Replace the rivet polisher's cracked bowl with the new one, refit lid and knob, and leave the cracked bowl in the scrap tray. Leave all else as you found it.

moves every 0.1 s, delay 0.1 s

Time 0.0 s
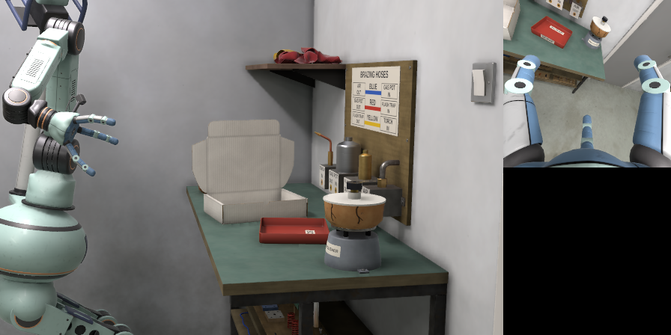C508 R404546660591541495494503400142t500418647i571541647m429541647e359471733

hold
B501499500
B502496502
B504492504
B506488505
B509484506
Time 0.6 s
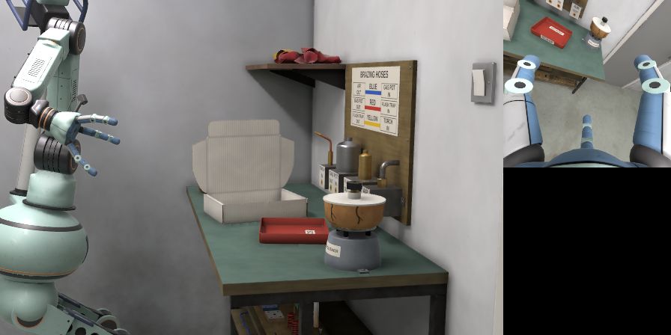C508 R406546658591541496494503400142t500418647i571541647m429541647e362471731

B511481508
B512478510
B514474511
B516471512
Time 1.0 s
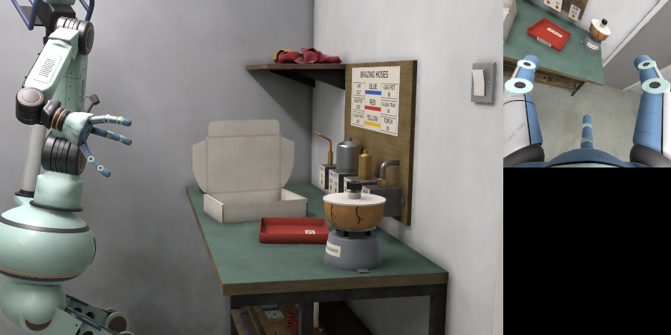C508 R417545654591541498497503400142t500418647i571541647m429541647e372471725

B517469513
B518467515
B519466515
B520464516
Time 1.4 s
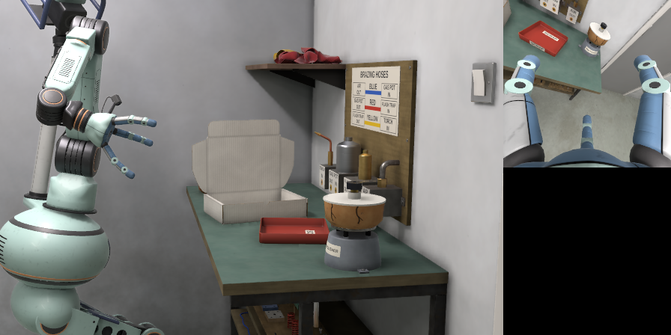C508 R437546647591541503502503400142t500418647i571541647m429541647e387471717

B520463516
B520463516
B520463516
B521463516
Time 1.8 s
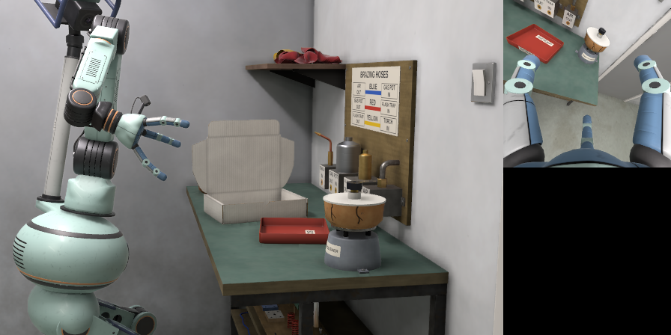C508 R458546641591541507507503400142t500418647i571541647m429541647e404471709

B521463516
B520464515
B519466515
B517468514
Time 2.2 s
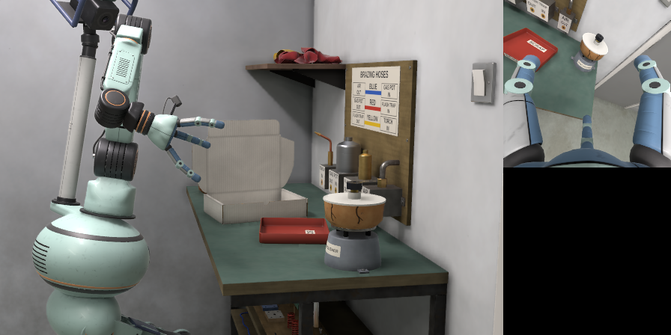C508 R477546637591541511511503401142t500418647i571541647m429541647e422471701

B516470513
B515473512
B514476511
B512479509
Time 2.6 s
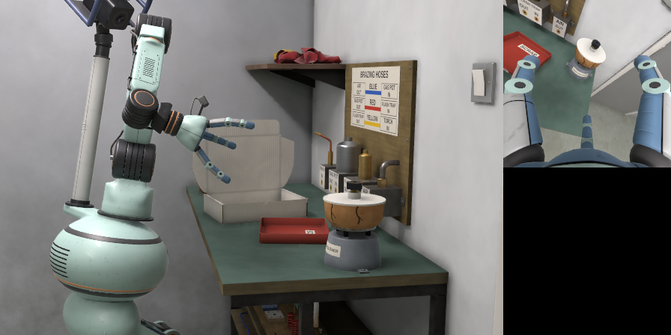C508 R495546634590541515515503401142t500418647i571541647m429541647e435471696

B509482507
B507485506
B506489505
B504493503
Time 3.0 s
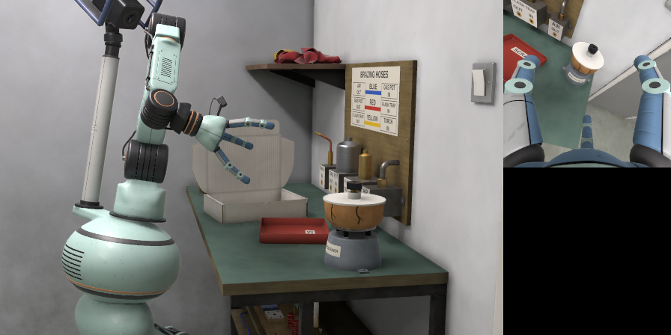C508 R503546632590541517517503402142t500418647i571541647m429541647e443471693

hold
hold
hold
hold
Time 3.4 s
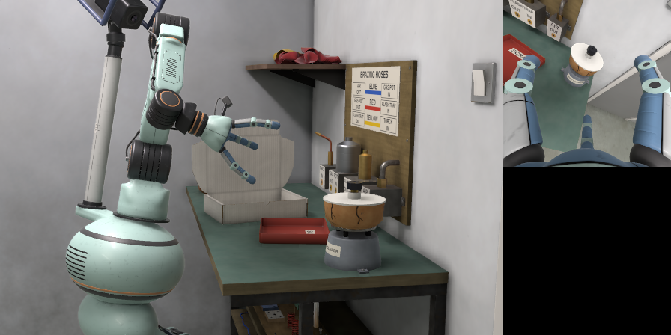C508 R504546632590541517517503402142t500418647i571541647m429541647e443471693

hold
R504500500503501502500t500511500i491495500m509495500
R508500501506503506500t500512500i490494500m510494500
R516500502511507511500t500511499i491495499m509495499
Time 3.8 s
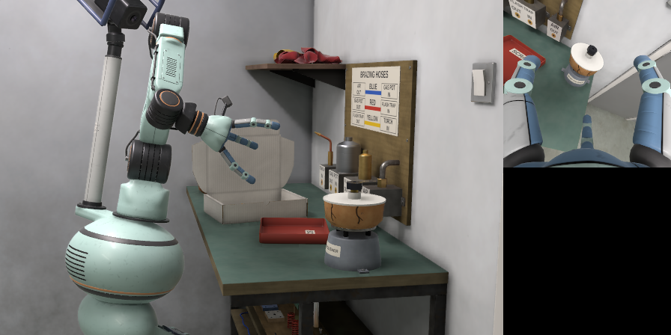C508 R505546632589542517516507402135t500425647i565538647m435538647e444471694

R523500504516511515500t500507499i491495499m509495499
R527500504519514518500t500506500i490494500m510495500
R530500504520517520500t500505500i489494500m511494500
R532500504520519520500t500506500i489494500m511494500
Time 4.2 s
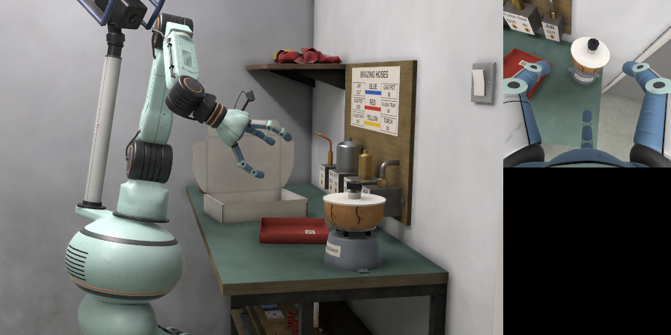C508 R515546633579559515494532405110t500435647i553531647m447531647e446471700

R532500504519521520500t500507500i490494500m510494500
R532500504518522520500t500508500i490494500m510494500
R532500504517523520500t500508500i490494500m510494500
R532500504515525519500t500509500i490494500m510494500
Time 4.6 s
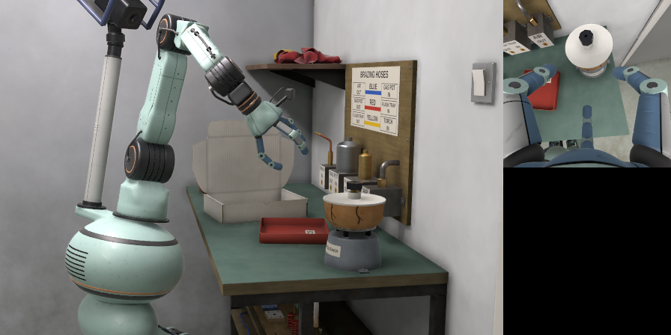C508 R529547635562578512454548425084t500444647i541524647m459524647e451472699

R532500505513526519500t500509500i496497500m504497500
R532501505512527519500t500511500i496497500m504497500
R532502504510528518500t500512500
R533502504508529518500t500503500i493496499m507496499
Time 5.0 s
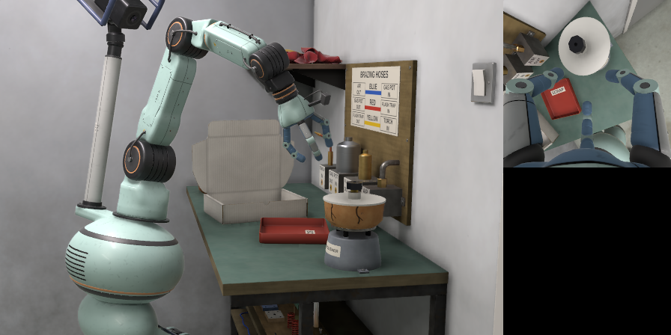C508 R544548637537592507414537464063t500458647i533519647m466519647e461476694

R533503505507529518500t500513497i479489493m521488493
R532505504505530517500t500505499i495498499m505497499
R531508504503529516500t500501501i506504502m494504502
R528511504501526515500
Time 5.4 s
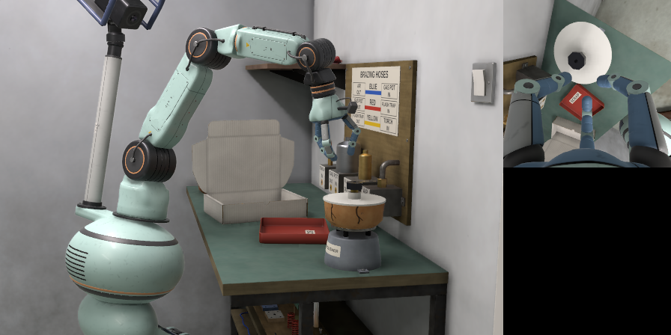C508 R556550638516599503401516503041t500466645i522513644m478513644e478486687

R524513503500523512500
R516513502499515507500
R508512501499507504500
R502507500500503501500
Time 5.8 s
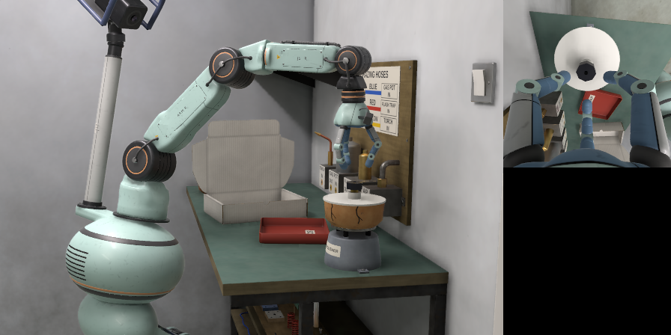C508 R565556639500600500405500532058t500463647i532519647m468518647e489497682

hold
R500500500500500500500
hold
hold
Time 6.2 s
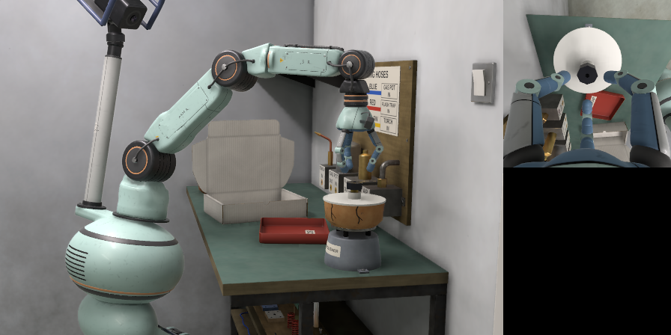C508 R565556639500600500405500532058t500463647i532519647m468519647e489497682

R499505499500502500500
R498511498500503500500
R499518498500503499500
R500521499501503499500
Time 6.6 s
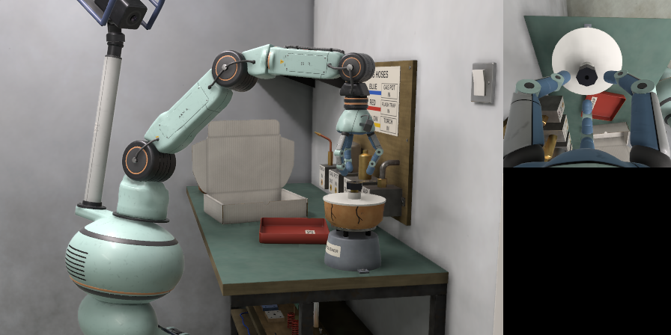C508 R564560639500600500406500535058t500463647i532519647m468519647e489497682

R500518499
R500514499
R500507500
hold
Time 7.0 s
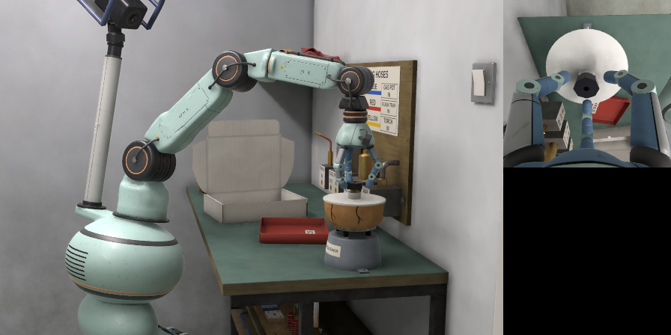C508 R564567638501600501407500537058t500463647i532519647m468519647e489497682

hold
Rt500507500i494496500m506497500
Rt500513500i489493500m511494500
Rt500513500i489493500m511493500
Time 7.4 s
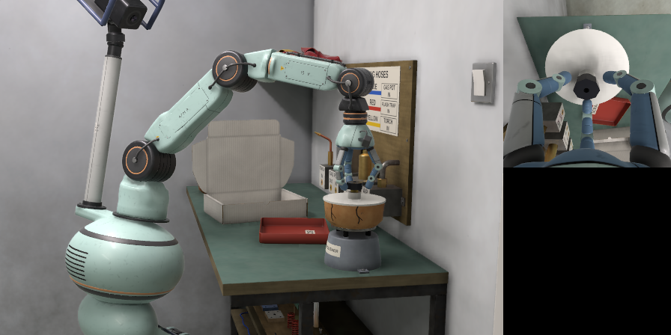C508 R564567638501600501407500537041t500472647i525514647m475515647e489497682

Rt500506499i495497499m505497499
Rt500510496i488493495m512493495
Rt500520490i477487486m524486485
R499500500500498500500t500525487i471484481m530482480
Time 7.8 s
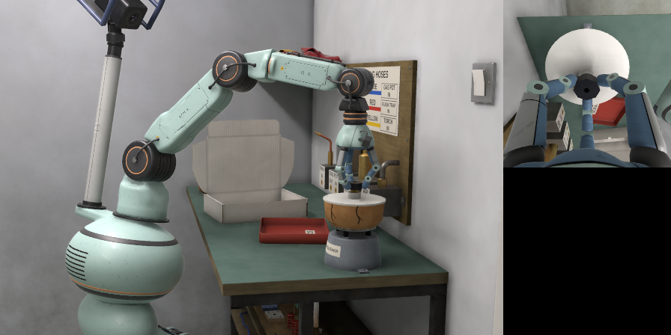C508 R565567638501600501407500537034t500475646i521512646m478514646e489497682

R499499500499486500500i473484482m529482481
R500499500499472500500i473484483m528482482
R500498500499459500500t500527486i471482480m532481479
R499498500500449500500t500526486i472482480
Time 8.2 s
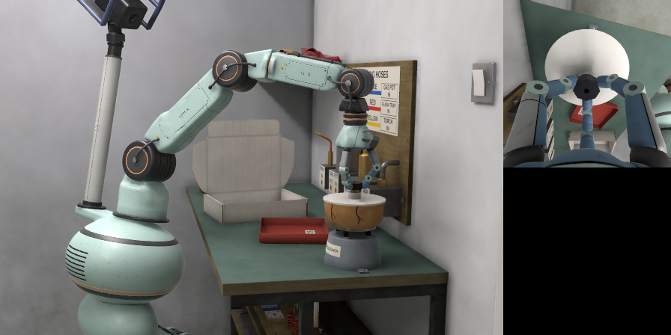C508 R565568638500600500401500489033t500476646i519512645m478513646e489497682

R499498500500445500500t500525487i473482482m530482480
R499498500499446500500t500528485i470480478m534480477
R499498500499445500500t500531482i466479474m537478473
R499498500499445500500t500532481i465478472m538477471
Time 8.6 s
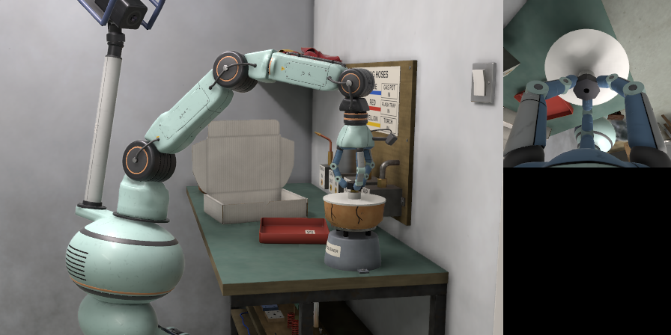C508 R565568638500600500441500419032t500476646i520512645m479513646e490497682

R499498500499445499500m537477471
R499498500499444499500
R499498500499446500500
R499498500499446500500
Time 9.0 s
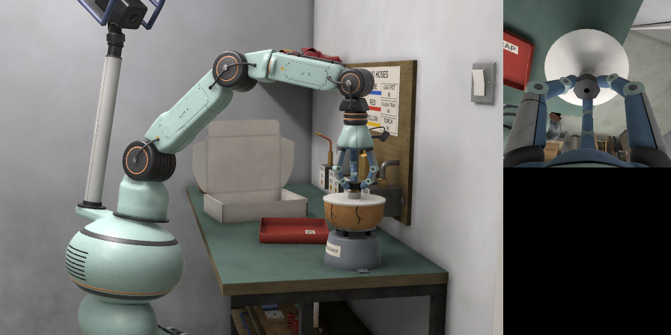C508 R565568638500600500520500402032t500476646i520512645m479514646e490497682

R498498500499445500500
R498498500500444500500
R499498499500445500500
R499498499499445499500
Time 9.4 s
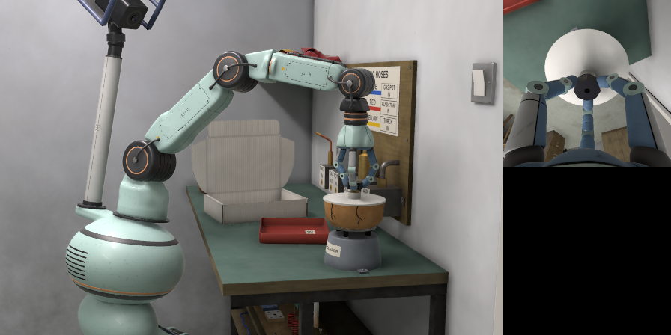C508 R565567639500600501581501441032t500476646i520512645m479514646e490498682

R499498499499446499500i465477471m536475471
R499498499499445500500
R499498499500444500500
R499498499500445499500
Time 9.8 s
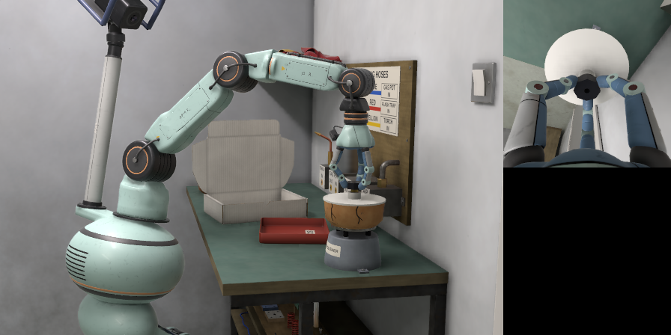C508 R565567639500600500598500521032t500476646i520512645m479514646e490498682

R499498499500445499500
R499498499499444499500
R499498499499446499500
R499498499499445500500
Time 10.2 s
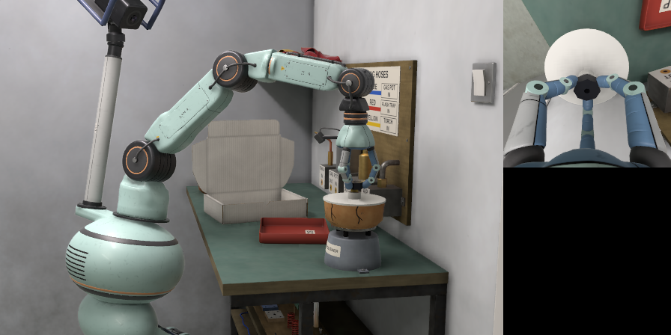C508 R565567639500600500550500586032t500476646i520513645m479514646e489497683

R499498499499445500500
R499498499500445500500
R499498499500445500500
R500498499500446499500i466476472m537475470
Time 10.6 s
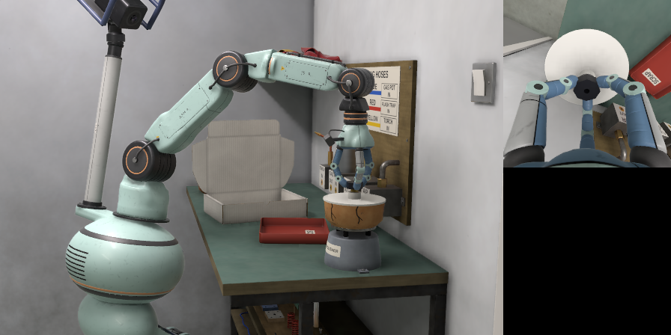C508 R564567638500600500470500595032t500476646i519513645m478513646e490497682

R500498500499454499500
R499498500499465500500
R499498500500481500500
R500498500500493500500t500529484i470478477m534477475
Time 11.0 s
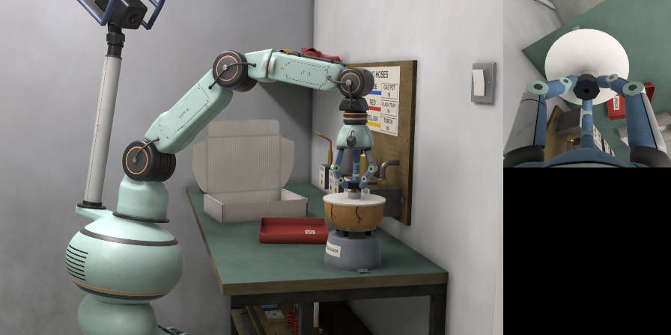C508 R564567638500600500426500567032t500476646i519512645m478513646e489497682

Rt500524488i475480483m528480481
Rt500523488i477481484m527481482
Rt500518492i481486489m521485488
Rt500507498i493495497m508494497
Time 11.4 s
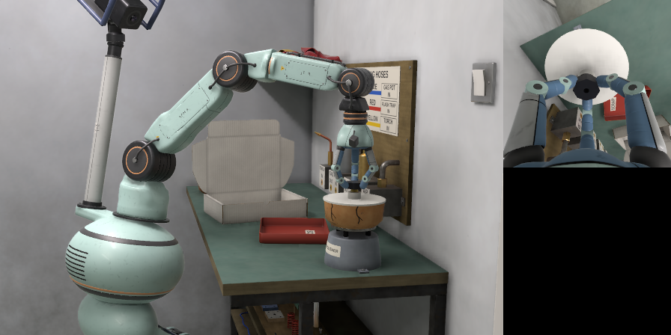C508 R564567639500600500425500567033t500475646i520512646m478513646e489497683

Rt500499500i500501500m499500500
R500499499t500497500i502502500m498501500
Rt500496500i504502500m497502500
Rt500495500i506503500m496502500
Rm496502499
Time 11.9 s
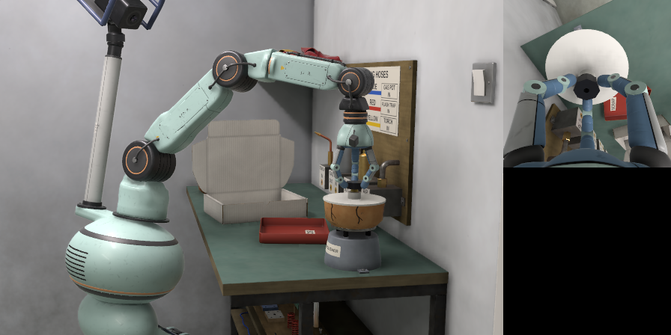C508 R564567638500600500425500567043t500470646i524515646m474515647e489497682

Rm498501500
R500500501500502500500
R500500501500514500500i501500500
R500500500501528500500
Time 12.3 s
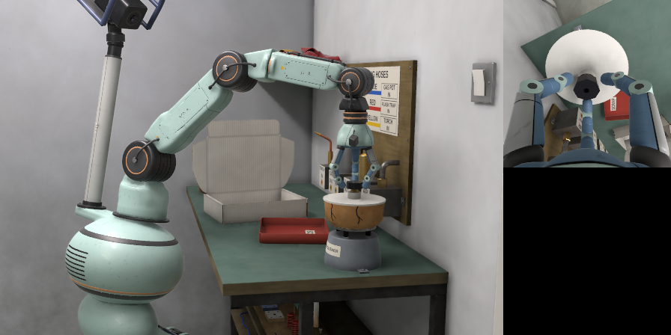C508 R564567638500600500428500570048t500468646i527517646m472517646e489497683

R500500500501541500500
R500500500501551500500
R500500500500555500500
R500500499500555501500
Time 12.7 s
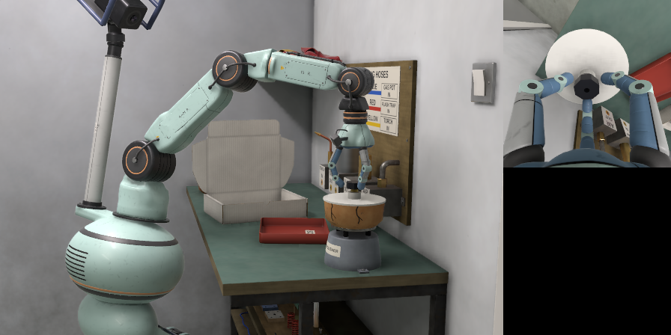C508 R564567638501600500496500600049t500468646i528516646m472517647e489497683

R500500500501555501500
R500501500501555500500
R500500500500554500500
R500500500501556500500
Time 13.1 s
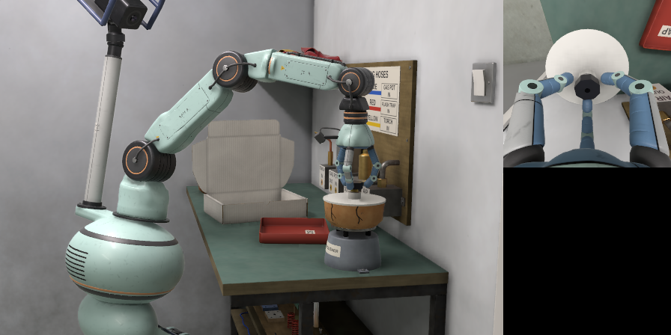C508 R564567638500600500564500577049t500468646i528516646m472517647e489497682

R500500500501555500500
R500500500501554500500
R500500500501555500500
R500500500501555500500
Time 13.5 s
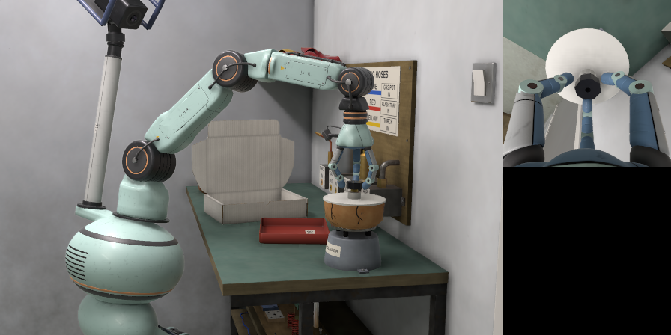C508 R564567638501600500600499505049t500468646i528516646m472517647e489497682

R500500500501556501500
R500500500500555501500
R500500500500555500500
R500500500501555500500
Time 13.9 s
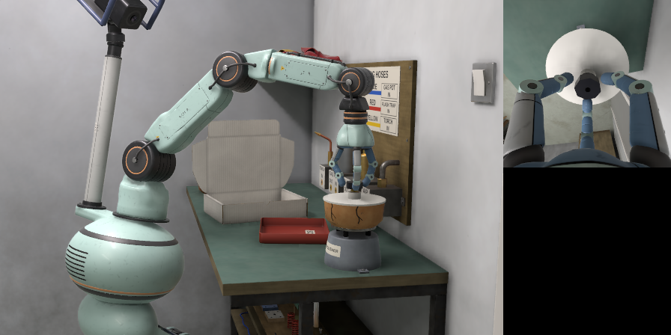C508 R564567638500600500571500429049t500468646i528516646m472517647e489497682

R499500500501555500500
R500500500500556500500
R500499500500556500500
R500500500501554500500
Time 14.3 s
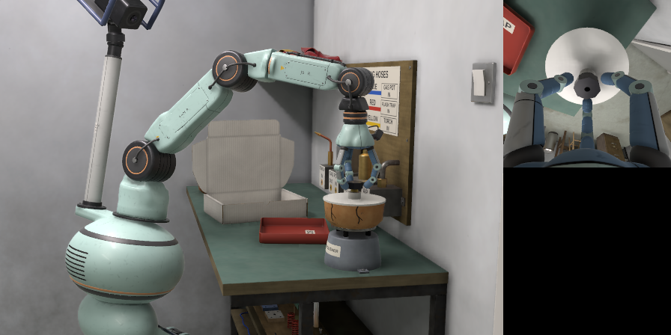C508 R564567638500600500484500401049t500468646i528516646m472517647e489497683

R500500500501555500500
R500500500501555500500
R500500500500555500500
R500500500500554501500
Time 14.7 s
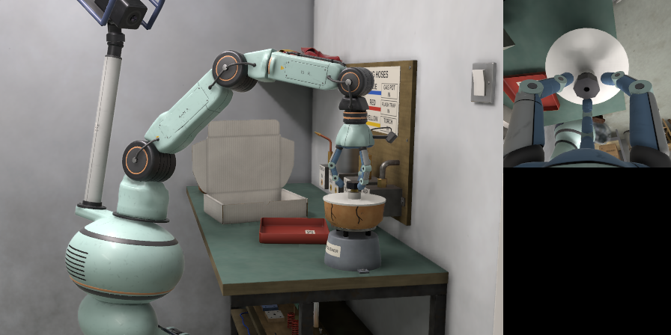C508 R564567638501600500422501437049t500468646i528516646m472517647e489497682

R500500500501555500500
R500500500501553500500
R500500500500546500500
R500501500500535500500
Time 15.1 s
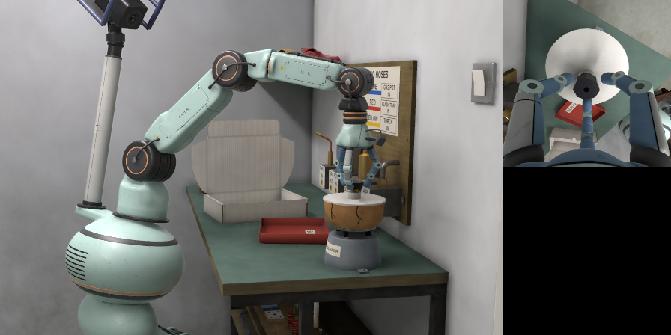C508 R564567638500600500401500513049t500468646i528516646m472517647e489497682

R500500500500520500500
hold
hold
hold
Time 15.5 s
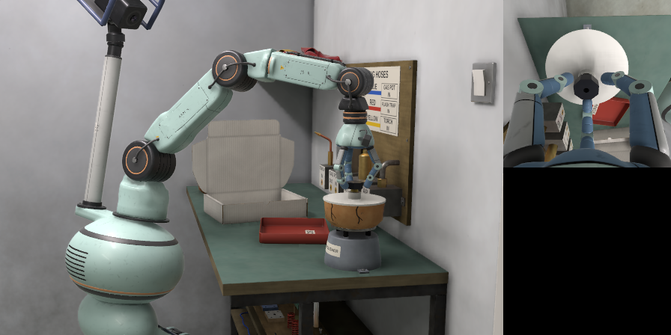C508 R564567638501600500407501537049t500468646i528516646m472517647e489497683

Rt500511500i491494500m510494500
hold
Rt500507500i493496500m506496500
Rt500508496i491495495m511493494
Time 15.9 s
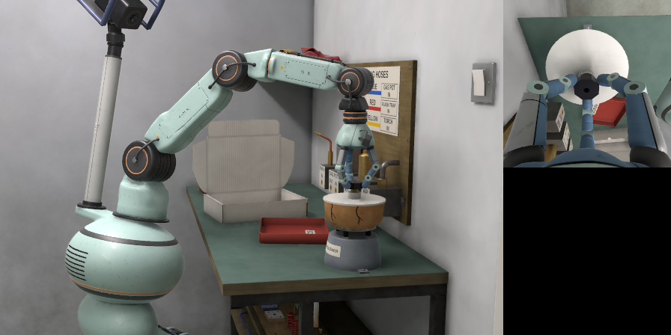C508 R564567638501600500407501537036t500474647i522513647m477514648e489497683

Rt500521489i475486484m526484483
Rt500531481i464480472m537478470
R500499500500493500500t500531481i465480472m537478470
R500499501500480500500i465481473
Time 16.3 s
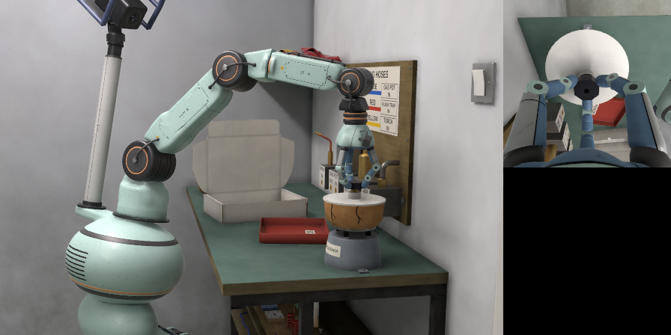C508 R565567638500600500406500533032t500476645i520511645m479513646e489497682

R499499501500465500500
R499499501500453500500
R499498500499447500500
R499498500499445500500
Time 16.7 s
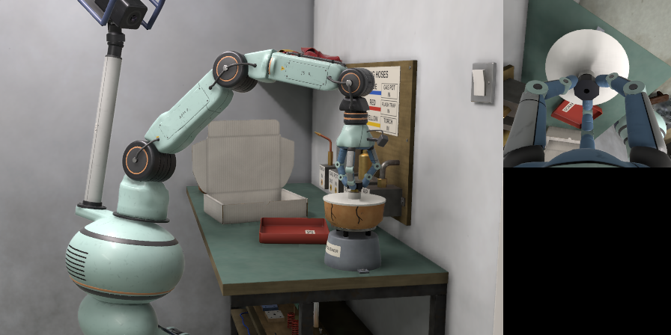C508 R565567638500600500405500469032t500476645i521511645m479513646e490497682

R499498501499445500500
R498498501499445499500
R498498500500444499500
R498498500500444500500
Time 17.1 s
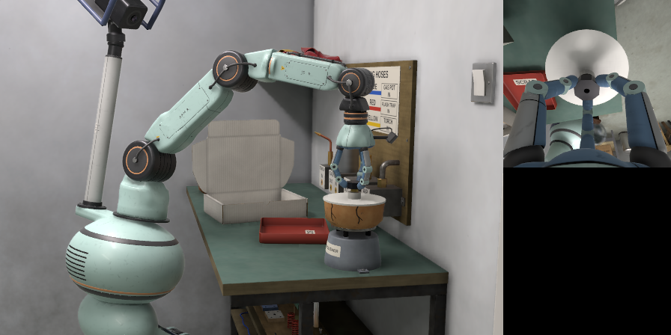C508 R565567638501600501460501409032t500476645i521511645m480513645e489497682

R498498500499445500500i464482473m535476471
R498498500499445500500
R498498500499445500500
R498498499499444499500
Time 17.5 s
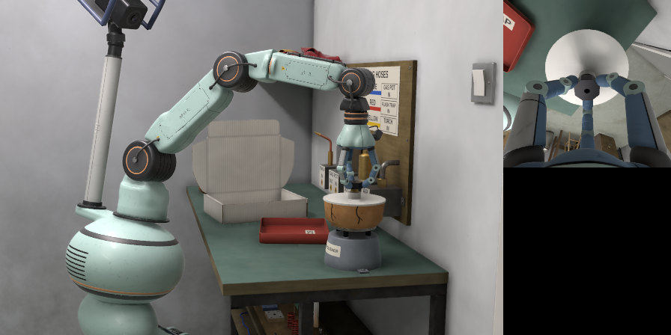C508 R565567639500600500540500409032t500476645i521511645m480513645e490497682

R498498499500445499500
R498498499499444500500
R499498499499445500500
R499498499499445500500
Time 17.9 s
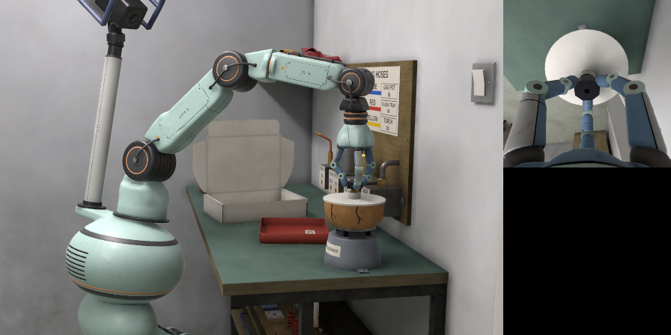C508 R565567639500600500595500469032t500476645i521511645m479513645e490497683

R499498498500445499500
R499498498500444499500
R499498499499444500500
R499498499499446500500t500529483i464482473m535475471
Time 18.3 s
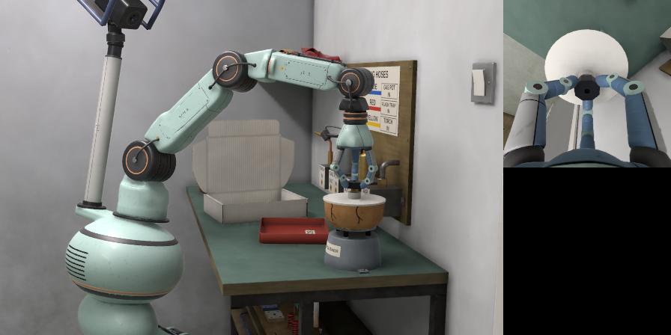C508 R564567639500600500587500549032t500477645i520512645m479513646e489497682

R500498499499444499500
R500498499499444499500
R500498499499445500500
R500498499500445500500
